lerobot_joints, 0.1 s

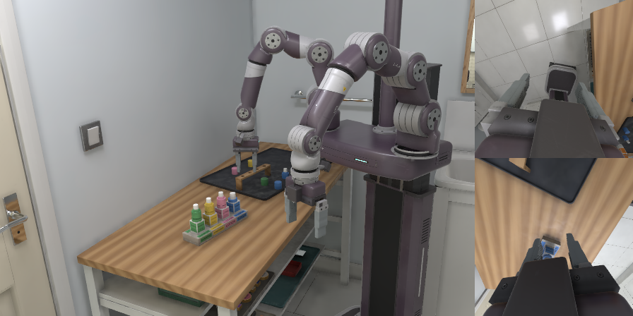R joints 44 3 57 104 2 16 85, 263 -381 157, 2 0 -100, -75 66 -2, 50. L joints -2 28 28 85 0 39 2, 482 172 212, 0 0 -100, 0 -100 0, 94. Torso joints 798. Base. Camera 1182 909 742, -53 -78 -32, -82 58 -5
{"right_j1.pos": 44.0, "right_j2.pos": 2.9, "right_j3.pos": 56.8, "right_j4.pos": 103.5, "right_j5.pos": 2.0, "right_j6.pos": 15.9, "right_j7.pos": 85.3, "right_grip.pos": 53, "left_j1.pos": -2.2, "left_j2.pos": 27.5, "left_j3.pos": 27.9, "left_j4.pos": 85.3, "left_j5.pos": 0.0, "left_j6.pos": 39.4, "left_j7.pos": 2.2, "left_grip.pos": 100, "t1.pos": 798.1, "forward.pos": 0.0, "left.pos": 0.0, "turn_left.pos": 0.0}

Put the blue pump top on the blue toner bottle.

{"right_j1.pos": 56.8, "right_j2.pos": 1.9, "right_j3.pos": 58.3, "right_j4.pos": 106.7, "right_j5.pos": -0.2, "right_j6.pos": 12.5, "right_j7.pos": 55.0, "right_grip.pos": 53, "left_j1.pos": -2.2, "left_j2.pos": 27.5, "left_j3.pos": 28.0, "left_j4.pos": 85.3, "left_j5.pos": -0.1, "left_j6.pos": 39.3, "left_j7.pos": 2.3, "left_grip.pos": 100, "t1.pos": 798.1, "forward.pos": 0.0, "left.pos": 0.1, "turn_left.pos": 0.0}
